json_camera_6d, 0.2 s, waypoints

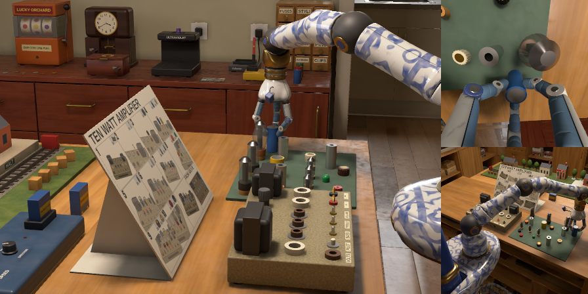R 147 -45 1916, -1 95 30, -73 -21 65, 28, tips 0 -20 146, 20 12 146, -20 12 146. Base. Camera 594, 0 -96 -30
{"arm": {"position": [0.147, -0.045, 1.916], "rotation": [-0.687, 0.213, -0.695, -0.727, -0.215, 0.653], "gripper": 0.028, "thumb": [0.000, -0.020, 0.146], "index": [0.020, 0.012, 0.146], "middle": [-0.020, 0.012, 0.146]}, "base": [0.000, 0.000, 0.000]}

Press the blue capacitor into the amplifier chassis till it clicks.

{"arm": {"position": [0.150, -0.114, 1.878], "rotation": [-0.687, 0.213, -0.695, -0.727, -0.215, 0.652], "gripper": 0.014, "thumb": [0.000, 0.005, 0.132], "index": [-0.011, -0.006, 0.126], "middle": [0.010, -0.005, 0.126]}, "base": [0.000, 0.000, 0.001]}
